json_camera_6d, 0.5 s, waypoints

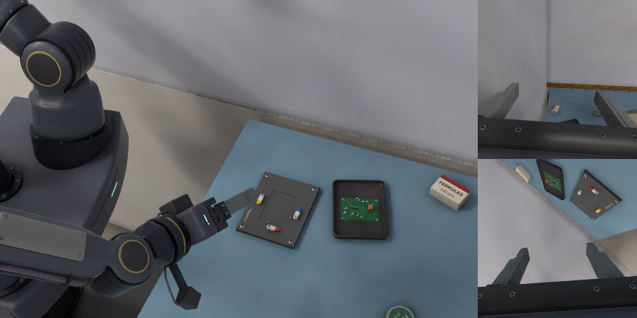R -15 72 937, 61 -28 74, -65 36 67, 83. L -88 -334 965, 92 29 -26, -39 77 -51, 110. Camera 980, -10 -62 -78
{"right": {"position": [-0.015, 0.072, 0.937], "rotation": [0.456, 0.889, -0.042, -0.648, 0.364, 0.669], "gripper": 0.083}, "left": {"position": [-0.088, -0.334, 0.965], "rotation": [-0.052, -0.572, -0.818, -0.389, 0.766, -0.511], "gripper": 0.110}}

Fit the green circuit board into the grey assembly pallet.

{"right": {"position": [0.045, 0.058, 0.974], "rotation": [0.598, 0.748, -0.289, -0.607, 0.657, 0.447], "gripper": 0.067}, "left": {"position": [-0.088, -0.334, 0.965], "rotation": [-0.053, -0.572, -0.818, -0.390, 0.766, -0.511], "gripper": 0.110}}
